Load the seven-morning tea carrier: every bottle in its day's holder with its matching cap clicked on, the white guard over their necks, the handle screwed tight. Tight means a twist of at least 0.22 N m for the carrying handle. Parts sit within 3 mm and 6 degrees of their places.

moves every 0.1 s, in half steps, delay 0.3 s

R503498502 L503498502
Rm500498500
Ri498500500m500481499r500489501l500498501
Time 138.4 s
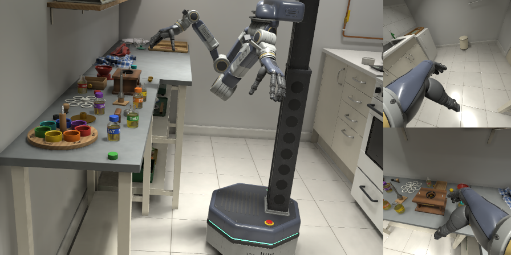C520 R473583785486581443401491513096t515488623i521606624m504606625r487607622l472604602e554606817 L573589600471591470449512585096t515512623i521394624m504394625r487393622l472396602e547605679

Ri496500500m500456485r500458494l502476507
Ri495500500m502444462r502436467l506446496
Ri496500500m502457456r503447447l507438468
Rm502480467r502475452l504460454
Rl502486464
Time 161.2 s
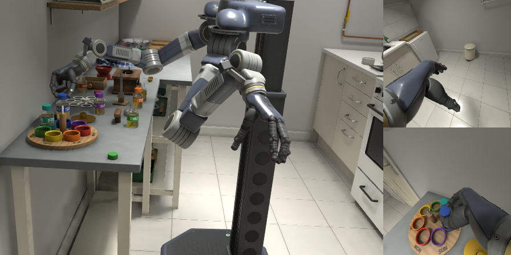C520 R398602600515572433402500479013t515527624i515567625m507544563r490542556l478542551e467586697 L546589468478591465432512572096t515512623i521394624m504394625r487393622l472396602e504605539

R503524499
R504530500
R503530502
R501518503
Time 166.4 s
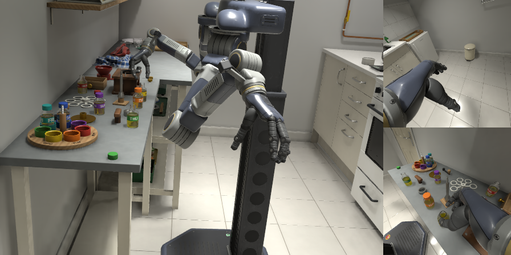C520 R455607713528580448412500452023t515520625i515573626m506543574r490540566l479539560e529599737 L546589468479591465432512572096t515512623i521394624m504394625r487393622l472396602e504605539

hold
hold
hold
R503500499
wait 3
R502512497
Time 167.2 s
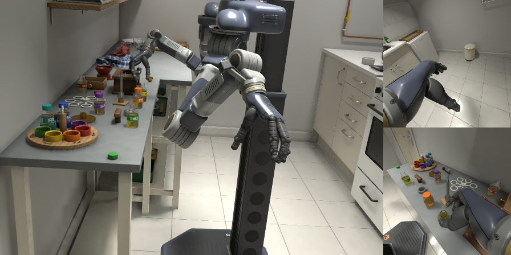C520 R455608713528581448412500453023t515520625i515573626m506543574r490540566l479539560e530600736 L546589469478591464432512572096t515512623i521394624m504394625r487393622l472396602e504605539

R503524495t500507500i500495500
R504528493t500508500i500494500
R504526493i500494500
R505516496t500506500i500494500
Rt500505500i500494500
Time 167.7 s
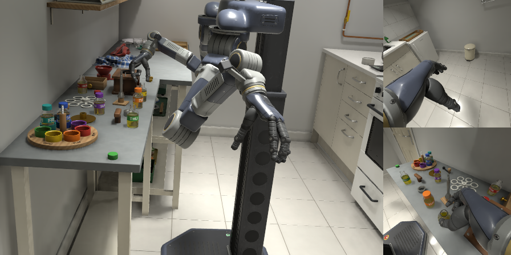C520 R455611712528581448412500453022t515521625i515573626m506543574r490540566l479539560e530601735 L546589469478591464432512572096t515512623i521394624m504394625r487393622l472396602e504605539

Rt499505500i500494500
Rt500503499i500497499
Rt500509497i501491497m500500499r500500499l500500499
Rt501515495i502485495m500500497r500500497l500500497
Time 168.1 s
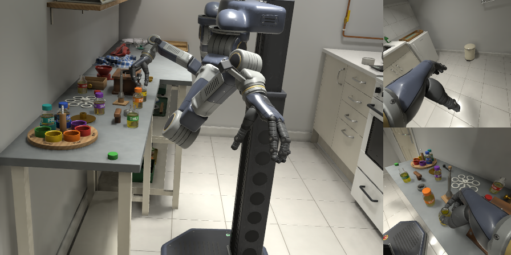C520 R455614711528581448412500453011t515529625i515566626m506543574r490540566l479539560e531603733 L546589469478591464432512572096t515512623i521394624m504394625r487393622l472396602e504605539

Rt502519494i503482494l501500497
Rm500500497r500500497
Rm500500497r500500497l501501498
Rm500500497l501500498
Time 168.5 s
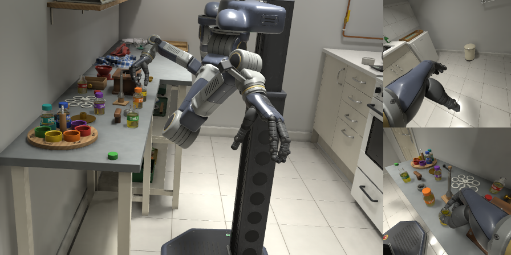C520 R455614711528581448412500453009t515530625i515564625m507544573r490540565l478539559e531603733 L546589469478591464432512572096t515512623i521394624m504394625r487393622l472396602e504605539

Rt501515495i502485495m500500497r500500497l500500498
Rt501510497i501490497m500500497r500500497l500500498
R503496499t501508498i501492498m500500497l500500498
R503484499m500500497r500501497l500501498
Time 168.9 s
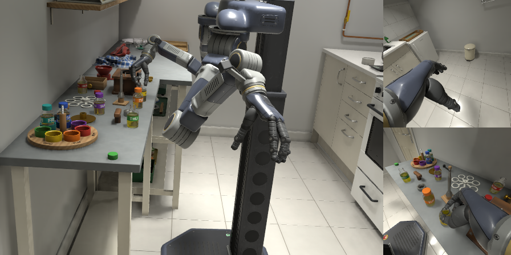C520 R455614711528581448412500453008t515531624i515564625m507544570r490540562l479540556e531603733 L546589469478591464432512572096t515512623i521394624m504394625r487393622l472396602e504605539

R502466501m500500497l500501498
R500440500m500501498
R500416496500502500500t501510498i501491498m500501498r499501499l500501499e487466532
R493412473500504500500t502511497i502489497e480466530
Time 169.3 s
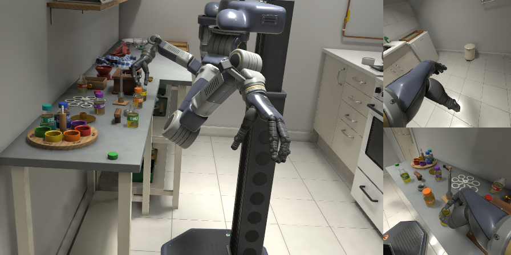C520 R455613711528581448412500453009t515530624i515564626m507544566r490540559l479540553e531603733 L546589469478591464432512572096t515512623i521394624m504394625r487393622l472396602e504605539

R481420448500504500500t502513496i502487496r500501499e469474522
R472440424500506500500t502514496i502485496r500501499e461482512
R466460410500506500500t502516495i503484495e458488506
R464470406t502517495i503482494r500501499e452490500
